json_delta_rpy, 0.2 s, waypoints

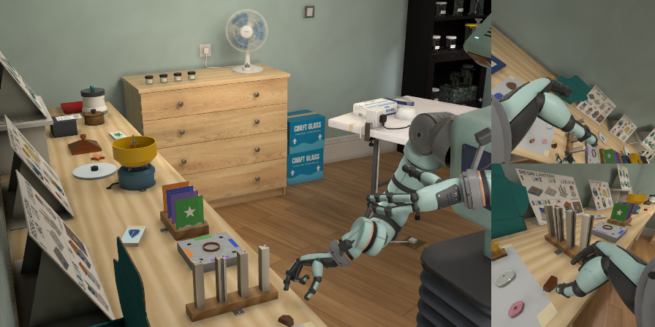R 462 -183 61, 62 29 -73, 42 -91 1, 30, tips 13 10 105, 13 68 105, 5 37 62. L 432 83 413, 28 -96 -5, -90 -28 33, 81, tips 13 10 103, 18 -89 104, 3 -89 105. Base. Camera 1011 816 783, -37 -86 -34, -92 40 -2

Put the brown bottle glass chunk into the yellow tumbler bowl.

{"right": {"position": {"x": 2.2, "y": 0.7, "z": -5.0}, "rotation": {"roll": 0.1, "pitch": 0.1, "yaw": 0.1}, "thumb": {"thumb_x": 0.1, "thumb_y": -0.2, "thumb_z": 0.0}, "index": {"index_x": 0.0, "index_y": 0.2, "index_z": 0.0}, "middle": {"middle_x": 0.0, "middle_y": 0.0, "middle_z": 0.1}}, "left": {"position": {"x": -0.2, "y": 1.0, "z": -0.2}}}
